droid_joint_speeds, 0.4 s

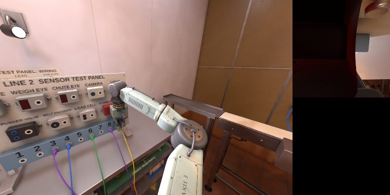R joints 57 106 -71 90 103 -99 23, 766 -77 994, 17 4 -99, 25 -97 0, 13. Torso joints 583. Base. Head -22 19. Camera 243 -36 1354, 87 -36 -33, -38 -92 0

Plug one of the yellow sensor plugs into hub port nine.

[-0.01, 0.00, -0.01, -0.01, -0.01, 0.00, -0.01, 1.00, 0.000, -0.001, 0.000, -0.001, 0.00, 0.00]
